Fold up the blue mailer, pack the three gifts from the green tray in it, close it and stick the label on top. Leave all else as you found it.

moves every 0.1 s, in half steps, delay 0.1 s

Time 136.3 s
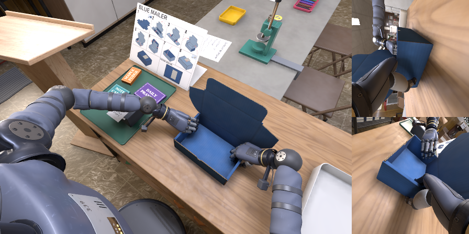C558 R556695316499600501423499564013t515537624i521565624m504565624r487561622l473563609e554646229 L509692357560571536437515576005t522459622i521440623m504439623r488439620l473433609e391638357

L491534488e489522483
R502508506498500498500 L490532490482496495500e487530477
hold
hold
Lt496480491i500507498m500501500r499500500
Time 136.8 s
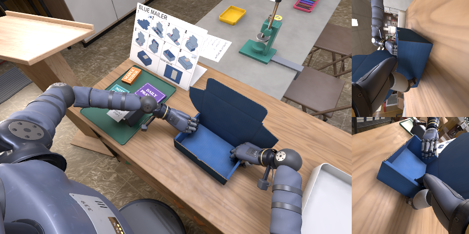C558 R556696316499600500423499564013t516537624i521565624m504565624r487561622l473563609e554646229 L509692357559573535437514576004t522459622i521440623m504439623r488440620l473433609e392637358

L490532490t495487495i500504499m500499501
L490534490488500495500t495491497i500501500m500497501r500499501
L492540490t494494498i500499500m500497501r500499501
L490550490490500494500t494496499m500497501l499499501
L490560490t494498499i500498501m500498501
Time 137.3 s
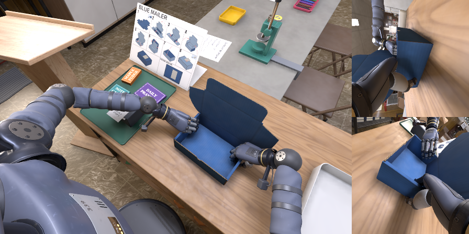C558 R556696316500600500423499564013t516537624i521565624m504565624r487561622l473563609e554646229 L509692357560572536437515576009t521461623i521438624m504436624r488438621l473432609e391638358

L490550490488500497500t495498500m500498501
R502504508 L502506508498500500500t496498500i500498501l500501500
Lt497498499e500502498
hold
R502502500500500500500 Lt500497499i500502500m500501500
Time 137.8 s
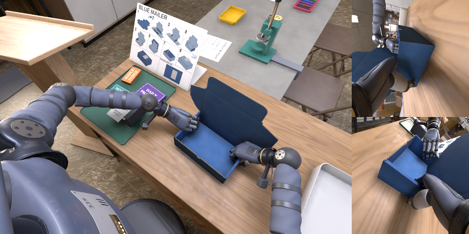C558 R556696317500600500423500564012t516538624i521564624m504565624r487562622l473563609e554646229 L510692359559573534436516575012t516462623i521435625m504434625r488438622l472432609e392637358

L500506492l500501500
Li500501500
Lt499497499
R502504500 Li500499500l500501500
R504506498 Lt499498499
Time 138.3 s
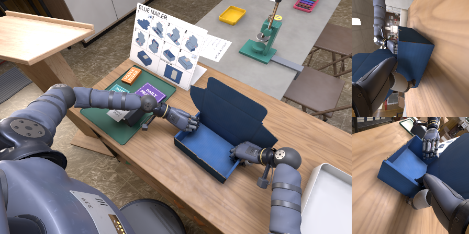C558 R556696317500600500423500564012t516538624i521565624m504565625r487562622l473563609e554646230 L510691359560572535437517576012t516462624i521436625m504435625r488438621l472433609e391638358

R506508496
hold
Ll500501500
hold
hold
Lt499498500
Ll500501500
Lt499497500
Lm500499500
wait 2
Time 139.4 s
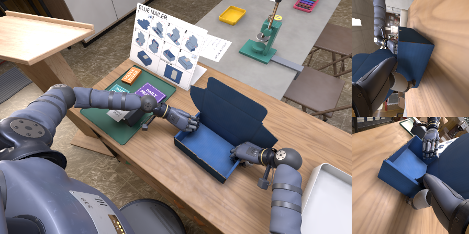C558 R557696316499600500423499564013t516538624i521566625m504565625r487563622l473563609e554646229 L510691359560572535437517576013t516463624i521436625m504434625r488438621l473436609e391638357

hold
L499514488496504500500
L497520480492508502500
L497520480
Lt503495499i500499500l500501500
hold
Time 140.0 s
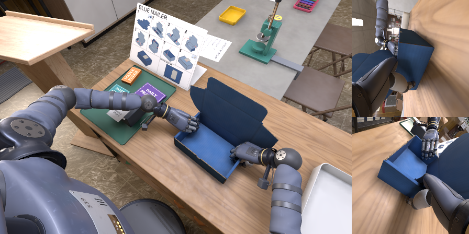C558 R557696316499600500423499564013t516538624i521566624m504565625r487563622l473563609e554646229 L510692357561574530438520576016t512466625i521436625m504434625r488438621l473436609e392639357

hold
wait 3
L498516490502504498500
hold
hold
hold
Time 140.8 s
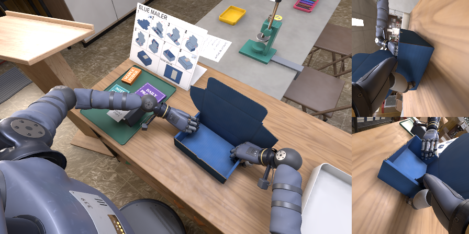C558 R557696316499600500423499564013t516538624i521566624m504565625r487563622l473563609e554646229 L510692357561574529439520576017t513466625i521435625m504434625r488438621l473436609e392639357

hold
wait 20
Rl500501500 L498512490502500506500
R502506498t500497500i500501500m500501500r500501499l500503500 L500508490499496514500
R496502498500504498500t499491501i500502501m500503501r500504499l499504500 L502508490495494522500
R488492497500506500500t499488501i500504501r500507500l499507500 L504508494489494527500t502496499i500501500
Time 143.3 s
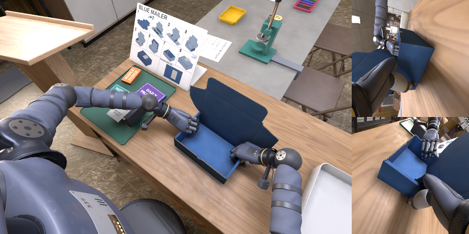C558 R557696316500600500423500564013t516537624i521564624m504565624r487563622l473565609e554646228 L509693356554579529435517575015t514465625i521435625m504434625r488438621l473436609e394636359

R484460493t500490501m500503501l500506500 L504506498486492531500
R487428487t500494500 L504504502486492531500m500501500
R487412485 L502502502486494531500i500501500
R487412485 L502500500484496531500
R487418487500506500500 L504500502482496533500t500499499
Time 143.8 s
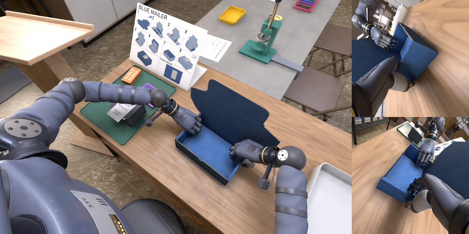C558 R554683314500600500425500566028t515525624i521569625m504568625r487569622l473571609e557644225 L509695356531593522428508569011t515461624i521436625m504435625r488438621l473436609e402635362

R486430489502514500500 L506502504480498533500
R484442495504520500500 L504506502481498529500
R486452497504526502500 L502510500483498523500
R484460499506528502500 L502510500489500516500
R486462499506530500500 L500514502494500508500t500499500
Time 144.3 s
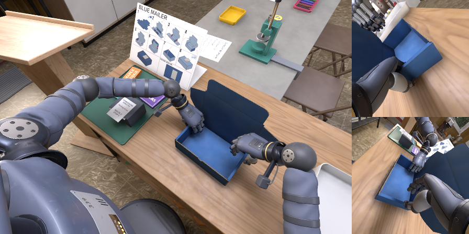C558 R549664312500600503437497577029t515525624i521569625m504568625r487569622l473571609e560641219 L510696355504600504426500567010t515461623i521437625m504435625r488438621l473436609e416634363

R486462499506532500500
R486460501506532500500
R486460501506530500500
R486460501506530500500
R486462501506532500500
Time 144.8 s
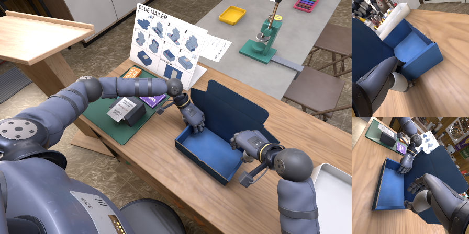C558 R546653312502600509461492592029t515525624i521569625m504568625r487569622l473571609e560641215 L510696355502600501425501567010t515462624i521437625m504435625r488438621l473436609e416634363

R486462501506532500500
R488462503506530502500
R490462506506528502500
R492464510506528500500
R491464514504528500500
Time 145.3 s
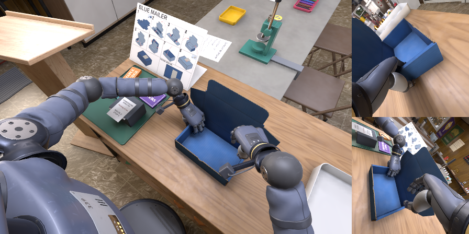C558 R542644312503599514486487598029t515525624i521569625m504568625r487569622l473571609e561641216 L510696355502600501425501567010t515462624i521437624m504435625r488438621l473436609e416634363

R491464518504530500500
R493462522506530500500
R495460530506532500500
R498458538506536500500
R500458548506536500500
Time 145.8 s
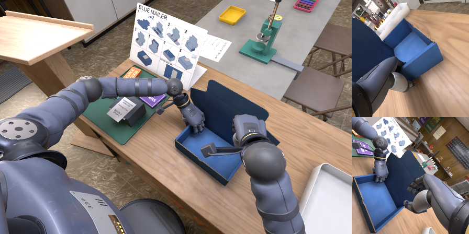C558 R541634317507598517513482597029t515525624i521569625m504568625r487569622l473571609e560638226 L510696355502600501425501567010t515462624i521437624m504435625r488438621l473436609e416634363

R503460554506534500500
R505460558506532498500
R507462558506530498500
R507462558506530500500
R507464558506530500500e489454560
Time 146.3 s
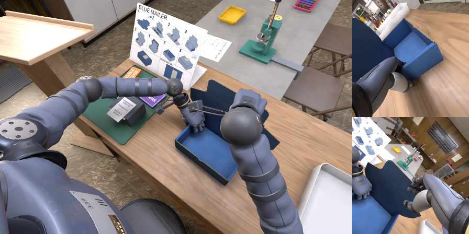C558 R541622331513597520543476587029t515525624i521569625m504568625r487569622l473571609e557632246 L510696355502600501425501567010t515462624i521437624m504435625r488438621l473436609e416634363

R505464556506530500500e502434548
R506468550506526500500e506428536
R506478532504518500500e505446522
R503490516502508500500e504472508
R502498506e504488500
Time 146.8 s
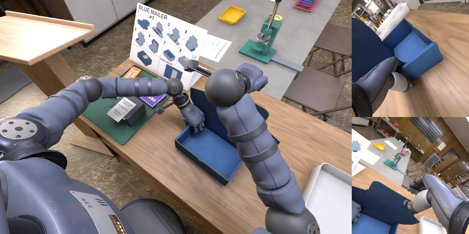C558 R543613344518596520563473573029t515525624i521569625m504568625r487569622l473571609e556616258 L510696355502600501425501567010t515461624i521437624m504435625r488438621l473436609e416634363

hold
hold
hold
R504518504e506500490
R508536506e513496483
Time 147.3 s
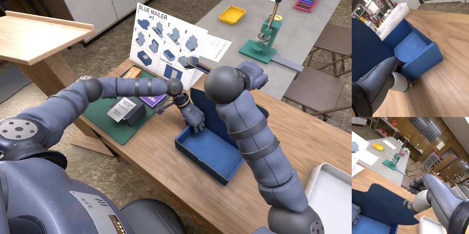C558 R543613344518596521563473573029t515525624i521569625m504568625r487569622l473571609e556615258 L510696355502600501425501567010t515462624i521437624m504435625r488438621l473436609e416634363

R512544505e511506480
R512542505500498500500e505518484
R508540506e503522486
R506536506
R506524504
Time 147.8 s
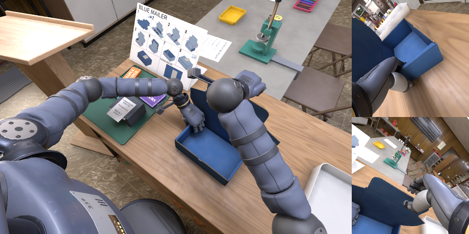C558 R545624346518596521562473573029t515525624i521569625m504568625r487569622l473571609e558618253 L510696355502600501425501567010t515462624i521437624m504435625r488438621l473436609e416634363

R504512502500498500500
R502504502
hold
hold
Rt500505500i500496500m500495500r500495500l500496500
Rt500506500r500494500l500495500
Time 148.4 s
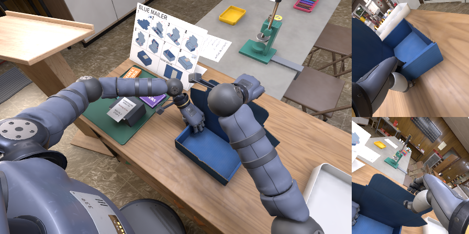C558 R545627346518596521562472574029t515525624i521569625m504568625r487569622l473571609e558619253 L510696355502600501425501567010t515462624i521437624m504435625r488438621l473436609e416634363

Rt500506500i500496500m500495500
Rt500505500i500495500m500494500r500494500l500495500
Rt500504500m500495500r500494500l500495500
Rt500504500i500495500m500494500r500494500
Rt500504500i500495500m500494500r500494500l500496500
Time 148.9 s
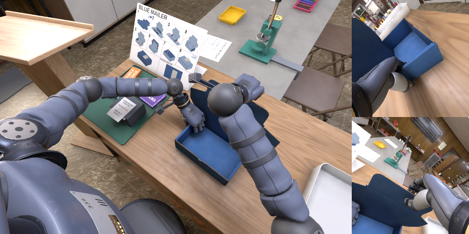C558 R545627346518596521562473574014t515532624i521562625m504560626r487561622l473564609e558619253 L510696355502600501425501567010t515462624i521437624m504435625r488438621l473436609e416634363

Rt500505500i500495500m500494500r500494500l500496500
Rt500505500i500495500m500494500r500494500l500496500
Rt500505500i500495500m500495500l500495500
Rt500500499i500495500r501499499l500496500
Rt500507498i500498499m500498499r501497499l500493500
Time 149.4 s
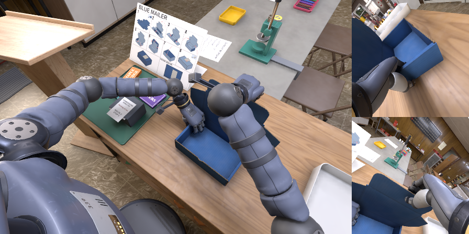C558 R545626346518596521562472574002t515537625i521555626m504553626r487553623l473558609e558619253 L510696355502600501425501567010t515462624i521437624m504435625r488438621l473436609e416634363

Rt502519493i500493497m500495497r501496498l500498500
Rt504530487i499489494m500493496
Rt504533484i499487493m501492495r500496498l501498499
Ri499487494m501491495
Rt504531485r501495498
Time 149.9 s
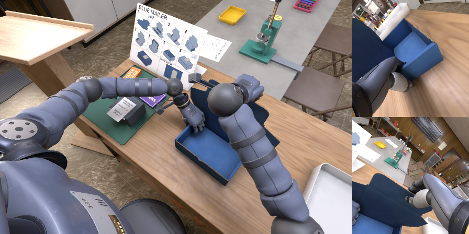C558 R545627346517596521561473574000t515539624i522552624m504551625r487552622l472556610e558619253 L510696355502600501425501567010t515462624i521437624m504435625r488438621l473436609e416634363

hold
R502500502502502500500l501497499
R500500500504502498500
R498502498508502494500
R496502494515502487500
R492504492521502481500
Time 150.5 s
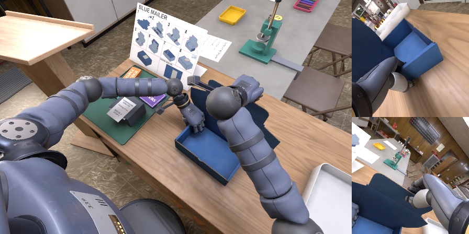C558 R545627346522594526560466572000t515539624i522551624m504551625r488552622l473556609e559621251 L510696355502600501425501567010t515461624i521437624m504435625r488438621l473436609e416634363

R490504490525502479500
R490506490527502479500
R489508487527502477500
R487512485527502475500l502495498
R487514485527502475500e501526472
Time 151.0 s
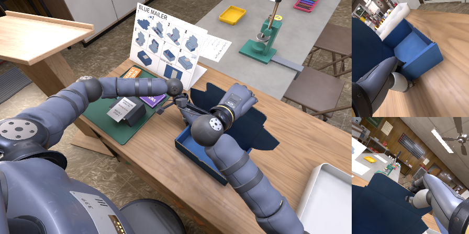C558 R542627342539579547550438561000t515539624i522552625m504551626r488553622l472558610e560628244 L510696355502600501425501567010t515462624i521437624m504435625r488438621l473436609e416634363

R487518485527502477500e497526476
R487524485525502479500e495530476
R487528485521502483500
R489532487515502487500t504530486l502495498
R490534490510502492500
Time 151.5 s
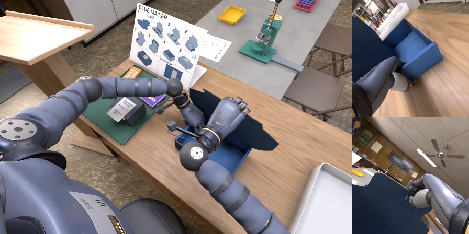C558 R538629338551559562537419546000t515540624i522552625m504552626r488553622l473557609e559634238 L510696355502600502425501567010t515461624i521437624m504435625r488438621l473436609e416634363

R494538494508502494500i497485493l502497499
R496540496506502494500
R498540498512502491500
R500540498521502485500t505528487i503486494m501489495l498502500e489524487
R502544498525502479500e486524489
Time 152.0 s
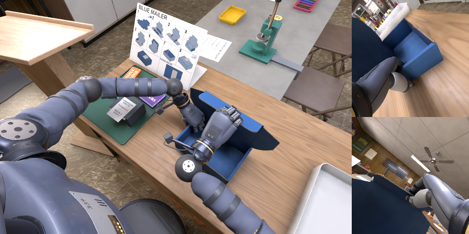C558 R536635336556548568531412537000t514540624i517552624m504552626r488552622l475554608e557639235 L510696355502600501425501567010t515461624i521437625m504435625r488438621l473436609e416634363

R502544500525502477500
R502544502523500481500
R504542504521500483500
R508542508517500485500
R510542510512500491500
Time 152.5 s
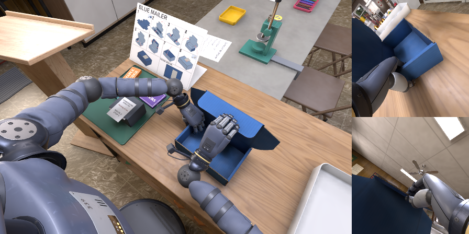C558 R536642336563517576511401513000t516539624i520552625m504553626r488552622l473556608e553645233 L510696355502600502425501567010t515461624i521437625m504435625r488438621l473436609e416634363

R508532510504500496500
R506524506
R504518506496500504500
hold
R504516504494500508500t502522491i500488495m500490496r500497499 L498514500t500499500
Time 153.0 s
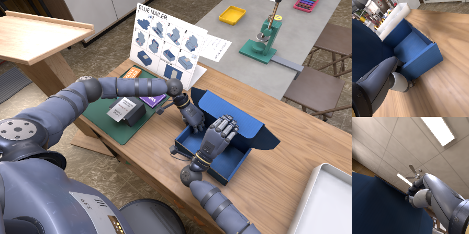C558 R537644336564510576506401508000t516540624i520553625m504554626r488553622l473556608e552646234 L510696355502600502425501567010t515461624i521437625m504435625r488438621l473436609e416634363

R502504502487500513500t500508498i500496499m500496499r500499500 L498514494502498502500t500505501i500495501m500496501r500495500l499496500
R500490500481500519500t500499500i500501500m500501500r500501500l500501500e514486495 L501512486t500516501i500488501m500490500r500490501l499488501
R502474500475500523500t500498500i500502500m501502500r500502500l500502500 L499512488500498502500t500523500i501484501r500484500l501485500
R504462502471500527500t501497500i500503500m501504500r500504500l500504500 L498512492t500520500i501482502m500485501r500486500l500486500
R508456508469500527500t501496500i500504500m500505500r500504500l500505500 Li501480502m500487501l500491499
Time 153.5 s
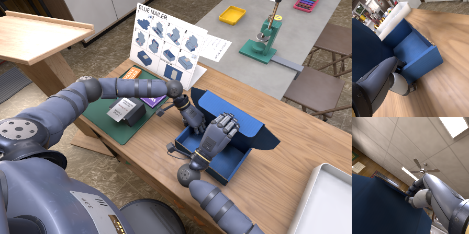C558 R536639336561532573521405524004t515537625i520556625m504557626r487555623l473558608e555643233 L510696354502600502424500565037t515482624i521432624m504427624r488423622l473422610e416634363

R508454510471500527500t500489500i500512500m500512499r500513500l499512501 L498504496i501480501m500488501r500496500
R500454498473500525500t499485500i500520500m500514499r501514499l498515501 L494466490i501481501m500491501e487478511
R489452483475500523500i501514500m500512499r501510499l500511501 L489422483502500500500i501486500m500498500e477460521
R475444471477500521500i501507500r500508499l501506500e509470526 L483394481i500501500m500503500
R472442467479500519500i501499500e507470530 L479400481500498500500i499508500m500505500
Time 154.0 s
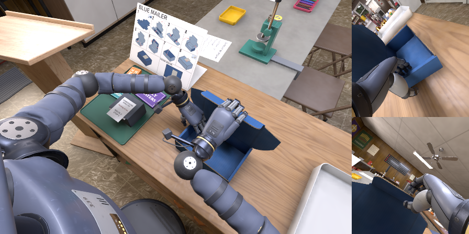C558 R535629334552559562538419545035t515522625i521574625m504572625r488569622l471573610e558638236 L508685351502600502424500565059t515487624i522410625m504415625r488420622l472417609e413630365

R495456472487496523500i500499500l501501500 L479426489500488500500i499509500
R527478481497494530500r500501500 L480456497500476500500
R545488486500494532500 L480476503498470500500
R545488486502492532500 L482484505498468498500
R541486484505492530500 L478488505500466498500
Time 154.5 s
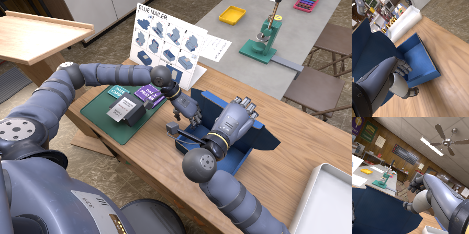C558 R538621328532574559554434553037t515521625i521573625m504573625r488573621l473575610e561633234 L503670350502600502414500551052t515487624i521419625m504420625r488420622l472417609e405622368

R541488484503494530500e519488445 L476488507500464498500
R541490486503494530500e517486447 L478488507500464498500
R543492486503494530500 L480490507498464498500
R543496486503494528500 L478492507498464500500
R543498484503492528500 L476490507500464500500
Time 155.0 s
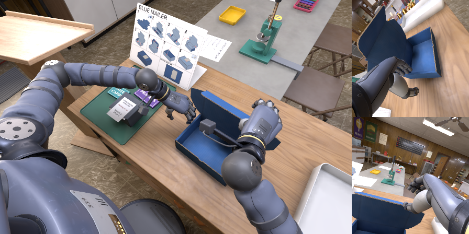C558 R549618324504578562567452556037t515521625i521573625m504573625r488573621l473575610e566630218 L496667352503600502401502517052t515487624i521419625m504420625r488420622l472417609e392619367

R547506480503492530500 L478490507500464498500
R555512477502492532500 L480490507500466498500
R565524471502492534500 L488494503500478500500
R574536465504492536500 L496498500
R578546464504492536500
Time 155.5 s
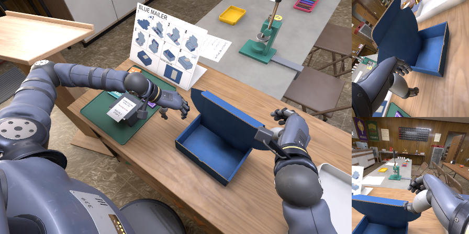C558 R562622319479575562574470560037t515521625i521573625m504573625r488573621l473575610e567629204 L492665353503600503400503494052t515487624i521419625m504420625r488420622l472417609e387618365

R576548464502492532500
R574550463502494532500
R572550463502494532500
R568546465503494530500
R561542471503494526500
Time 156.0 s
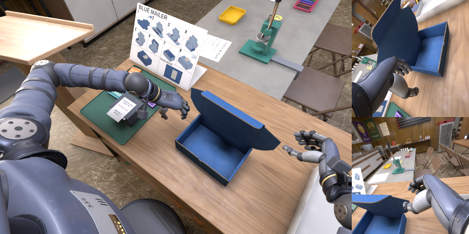C558 R581634309454564562576492565037t515521625i521573625m504573625r488573621l473575610e565627189 L492665353503600503400503494052t515487624i521419625m504420625r488420622l472417609e387618366

R541528482501496518500
R518514491500496508500
R504504496500498502500
hold
hold
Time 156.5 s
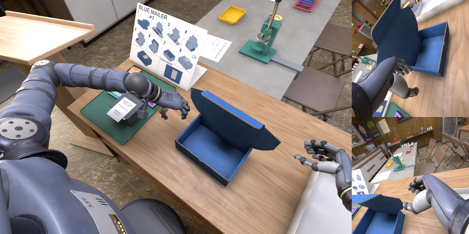C558 R588639306445557561574500567037t515521625i521573625m504573625r488573621l473575610e564629189 L492665353503600503400503494052t515487624i521419625m504420625r488420622l472417609e388618366

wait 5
R500500498
hold
hold
hold
Lt500502500i500498500m500499500
Lt500513500i500485498m500491499r500496500l500499500
Lt500531496i500467492m500475496r500487499l499491498
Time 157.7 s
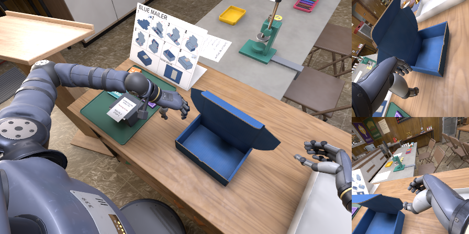C558 R589639306445557561574500567037t515521625i521573625m504573625r488573621l473575610e564629188 L492665353503600503400503494052t515487624i521419625m504420625r488420622l472417609e388618366

Lt500542487i500458485m500464491r500465492l498477492
Lt500536483m500460484r500462488l497467482
Lt498521486i500482489r500465485l498469479
Lt500508492i500492494l500482485
Lt500503496m500495496r500490493l500491491
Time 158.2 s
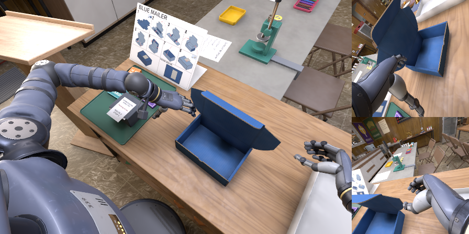C558 R589639306445557561574500567037t515521625i521573625m504573625r488573621l473575610e564629188 L492665353503600503400503494096t515533610i521375610m504374612r487379611l469385594e388618366

Lt501502498l500496495
L487502519498490500500t500496504i500505504m500505504r500505504l502504504
L465504554498476500500i500505504m500505504r500505504
L450506582500466500500t500496504i500505504m500505504r500505504
L446504590500462500500t500497503i500504504m500504504r500503503
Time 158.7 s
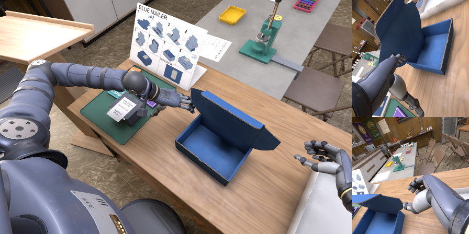C558 R589639306445557561574500567037t515521625i521573625m504573625r488573621l473575610e564629188 L487666360502600503402503483096t515532610i521375611m504374612r487374609l472383592e381615364

L446506590498460500500t500497502
L448506590498460500500t500498501i500499500m500499500r500502502
L446506588500462500500t500498501i500501500m500501500
L446504588500462500500m500501500
L446506588498462500500t501500500i500503502
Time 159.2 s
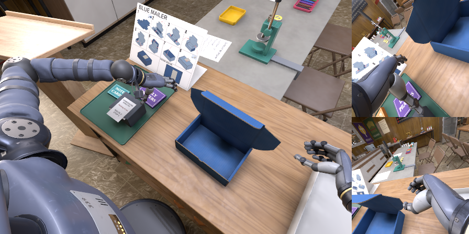C558 R589639306445557561574500567037t515521625i521573625m504573625r488573621l473575610e564629188 L474667381502600502412503452096t515529613i521377613m504376614r488377611l472384593e372609360

L448506588500462500500t500501500
L454516578500466500500i500500501
L465532558500474500500i500499499
L476534537500484500500
L487522519500492500500
